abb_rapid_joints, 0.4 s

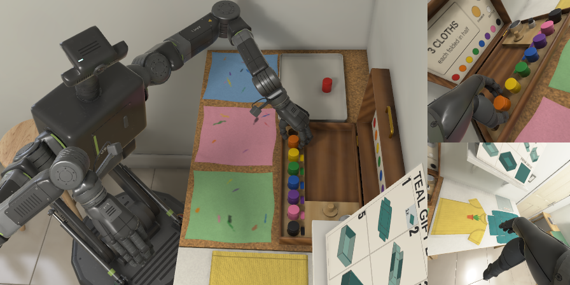R joints 135 56 -81 105 -89 97 -131, 476 -256 362, 0 0 -100, 100 0 0, 96, tips 15 -12 123, 21 106 124, 4 106 125, -13 107 122, -28 104 102. L joints 45 88 -41 119 59 -57 46, 464 409 47, 0 0 -100, -99 -11 0, 43, tips 15 -18 124, 24 -76 126, 6 -76 126, -10 -41 64, -22 -40 58. Torso joints 172. Base. Camera 1087 -566 1433, -46 45 -77, 77 64 -8
T_ROB_R: MoveAbsJ [134.8,55.9,-80.7,104.6,-89.4,97.4,-131.4], vmax, fine, tool0;
T_ROB_R: g_MoveTo 96.0;
T_ROB_R: Set_thumb [14.9,-12.0,123.1];
T_ROB_R: Set_index [21.1,105.6,124.2];
T_ROB_R: Set_middle [3.9,106.3,125.3];
T_ROB_R: Set_ring [-12.6,106.7,121.6];
T_ROB_R: Set_little [-28.1,104.3,102.2];
T_ROB_L: MoveAbsJ [44.6,87.6,-40.7,119.4,59.4,-57.4,46.2], vmax, fine, tool0;
T_ROB_L: g_MoveTo 43.0;
T_ROB_L: Set_thumb [14.9,-18.0,124.5];
T_ROB_L: Set_index [24.0,-76.0,125.6];
T_ROB_L: Set_middle [6.2,-76.1,125.9];
T_ROB_L: Set_ring [-9.8,-40.8,64.2];
T_ROB_L: Set_little [-21.9,-40.0,57.9];
Set_torso [172.4];
Set_base [0.0,0.0,0.0];

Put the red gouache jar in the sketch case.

T_ROB_L: MoveAbsJ [45.5,87.9,-39.8,119.7,60.8,-58.6,45.5], vmax, fine, tool0;
T_ROB_L: g_MoveTo 43.1;
T_ROB_L: Set_thumb [15.1,-17.3,124.5];
T_ROB_L: Set_index [23.9,-76.0,125.6];
T_ROB_L: Set_middle [6.1,-76.2,125.9];
T_ROB_L: Set_ring [-9.8,-40.8,66.2];
T_ROB_L: Set_little [-21.5,-38.9,59.5];
Set_base [0.0,-0.1,0.0];
